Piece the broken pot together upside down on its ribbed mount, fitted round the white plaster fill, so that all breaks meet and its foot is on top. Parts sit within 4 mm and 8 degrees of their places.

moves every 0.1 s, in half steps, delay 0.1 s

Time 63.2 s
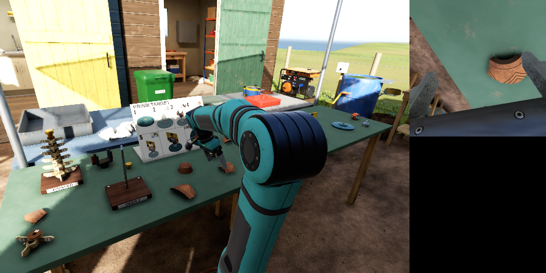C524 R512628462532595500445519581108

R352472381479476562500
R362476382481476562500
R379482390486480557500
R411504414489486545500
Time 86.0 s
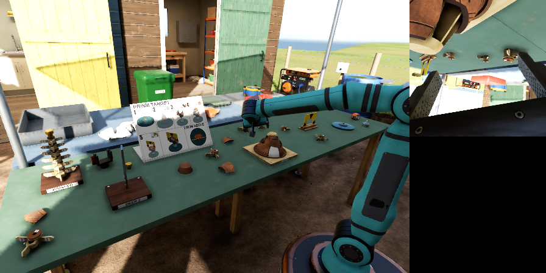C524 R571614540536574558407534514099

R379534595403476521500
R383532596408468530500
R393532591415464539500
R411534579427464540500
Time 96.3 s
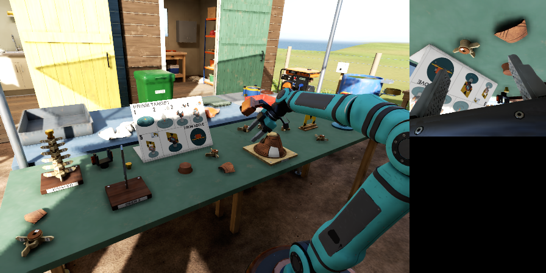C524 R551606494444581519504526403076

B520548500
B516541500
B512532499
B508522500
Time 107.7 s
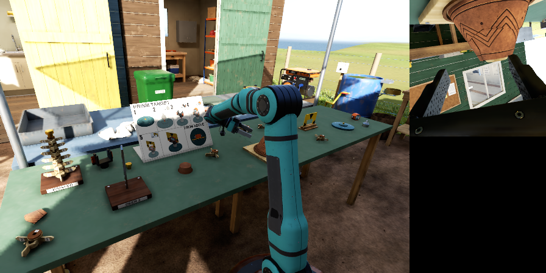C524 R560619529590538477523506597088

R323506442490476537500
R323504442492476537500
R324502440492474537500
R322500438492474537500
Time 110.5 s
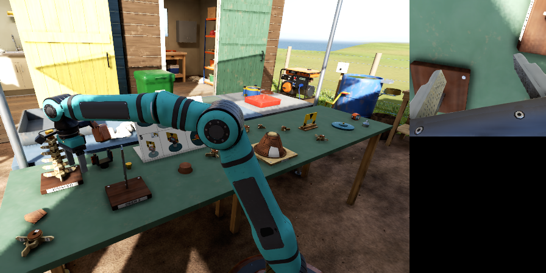C524 R379617426504600494418506557088

R388532367486482521500
R401540378488484517500
R426546407490488513500
R453548436
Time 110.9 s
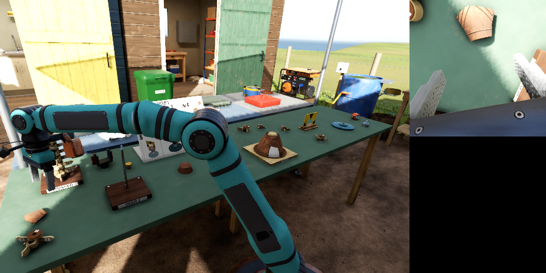C524 R361622405495599487412502548088

R477534467
hold
R498504496498500502500
hold
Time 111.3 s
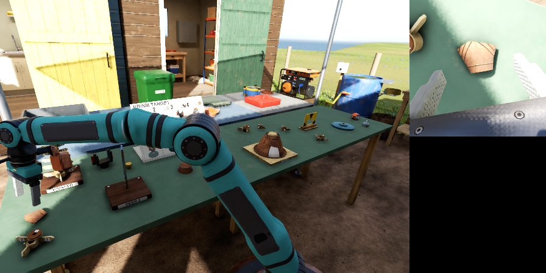C524 R356628399493599485411500546088

hold
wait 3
R504496502
hold
R504494502
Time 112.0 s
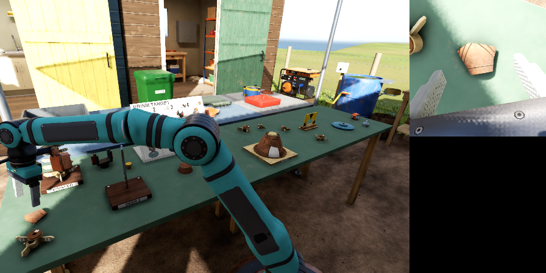C524 R356628399493599485411500546088

hold
hold
hold
R511510511
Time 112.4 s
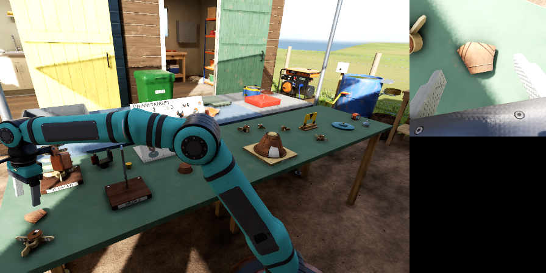C524 R356628400493599485411500546088

R518524522
R524544533500498500500
R524558535
R517570524
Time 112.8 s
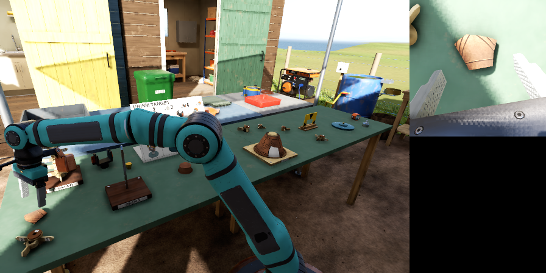C524 R359634404493599485411501546088

R511570511
R504560498
R500544496
R500526496
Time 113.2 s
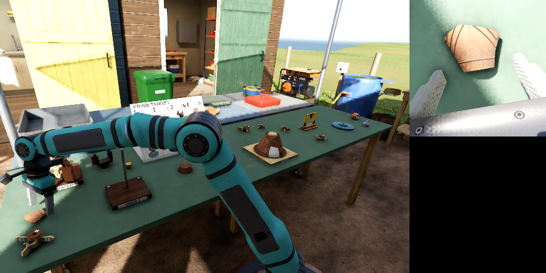C524 R360644405493599484411501545088

hold
hold
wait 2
R504496500500500502460
R504496500500500502460
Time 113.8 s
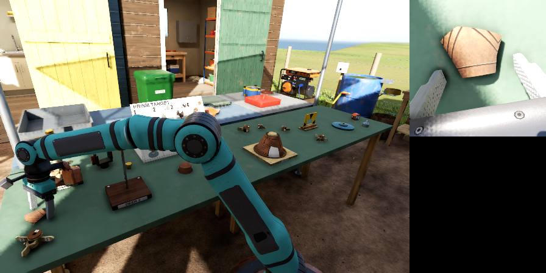C524 R360646405493599485411501545088

R504496500500500500460
R502496500500500500472
hold
hold
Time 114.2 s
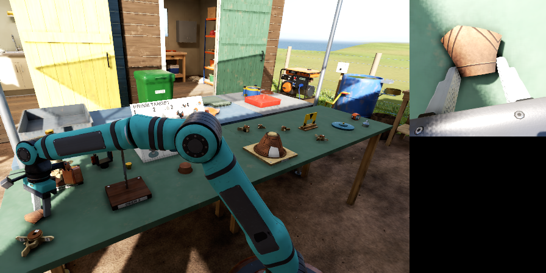C524 R360646405492599485411500545048

R502482500
R500456500
R506418503502494502500
R517378508502484502500
R538354516504470504500
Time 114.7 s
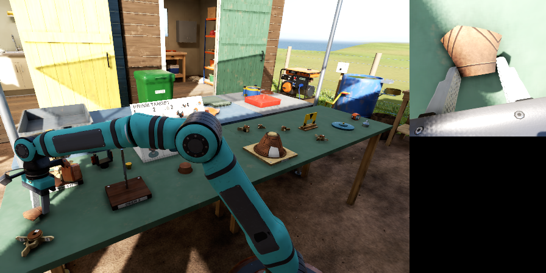C524 R360639405492599485410500544048

R559340527505456507500
R583342535505442509500
R598350543505434509500
R611358549505426509500
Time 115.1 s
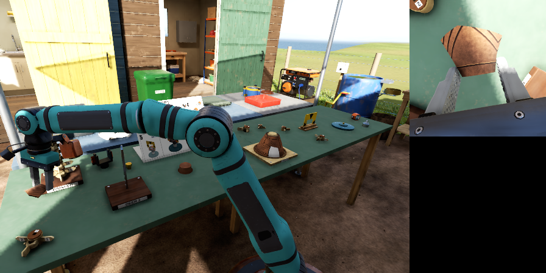C524 R369615409493599486402496520048

R621368550505420509500
R631378553503416510500
R641390556501412512500
R648404559498408514500
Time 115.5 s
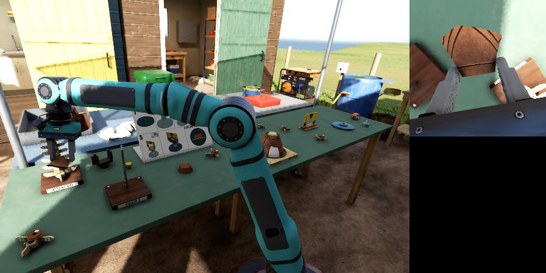C524 R388594418494599484403490476048

R656418560498406516500
R660432562496404518500
R664448563492402519500
R668466563490400521500
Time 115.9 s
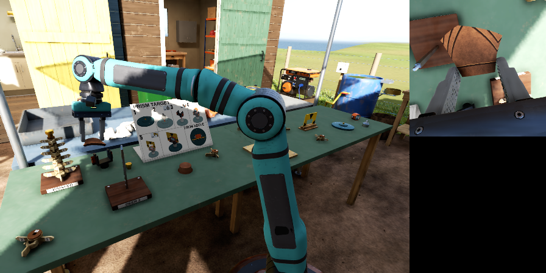C524 R412581428494598480430481432048

R670486563485400525500
R672502562483404530500
R670518559480408534500
R669534555477412540500
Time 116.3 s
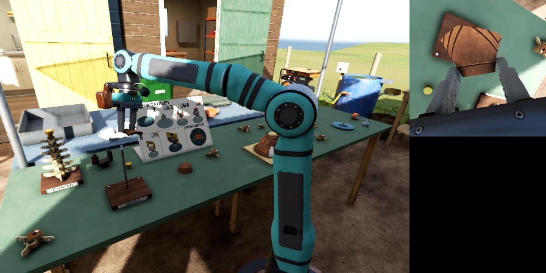C524 R439579438494595468479468408048

R666546549477416544500
R658556544479424546500
R649558537479432546500
R628554526483446542500
